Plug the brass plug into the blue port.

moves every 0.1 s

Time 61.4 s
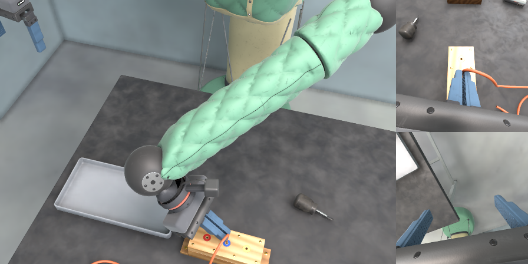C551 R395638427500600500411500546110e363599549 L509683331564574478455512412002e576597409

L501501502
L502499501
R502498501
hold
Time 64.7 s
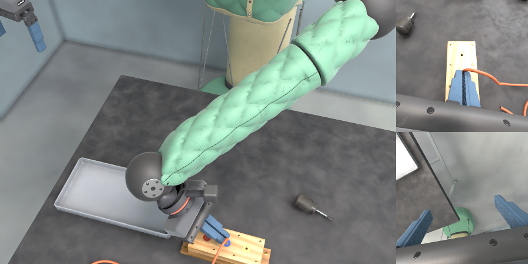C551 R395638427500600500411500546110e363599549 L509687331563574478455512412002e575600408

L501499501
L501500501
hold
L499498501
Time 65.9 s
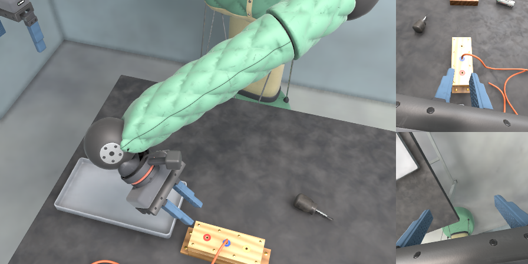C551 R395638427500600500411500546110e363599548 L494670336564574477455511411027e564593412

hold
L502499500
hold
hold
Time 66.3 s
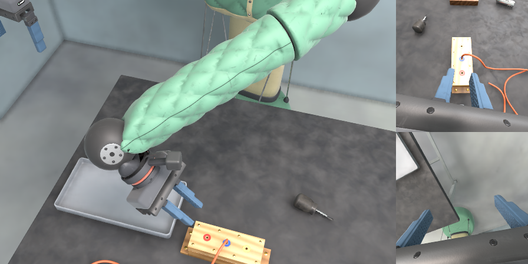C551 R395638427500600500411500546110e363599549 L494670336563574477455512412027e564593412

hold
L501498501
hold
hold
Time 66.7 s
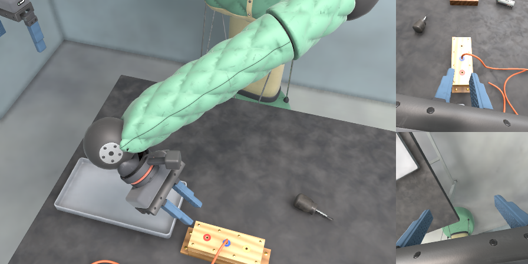C551 R395638427500600500411500546110e363599549 L493670336563574477455512411027e564592412

hold
hold
hold
hold
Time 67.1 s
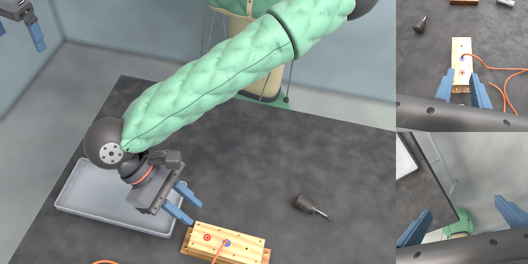C551 R395638427500600500411500546110e363599549 L493670336564574477455512411027e564592412

L502499501
hold
hold
hold
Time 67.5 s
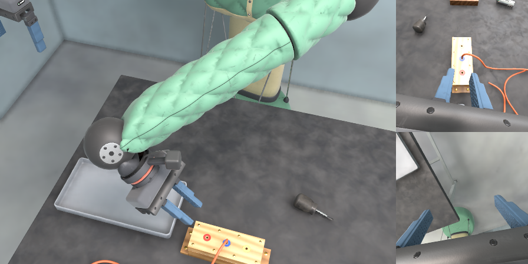C551 R395638427500600500411500546110e363599549 L494670336564574477455512411027e564592412

done
